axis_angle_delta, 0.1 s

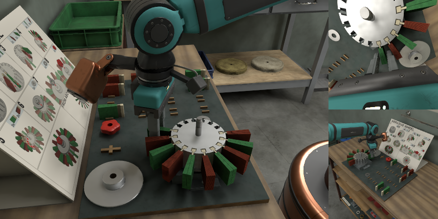R 780 197 76, 0 0 -100, 27 96 0, 22. Camera 755 647 441, 2 -82 -57, -100 -1 -1

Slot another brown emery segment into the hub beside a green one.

position: 0.0 -0.1 2.4; rotation: 0.57 -0.82 0.03 0.1
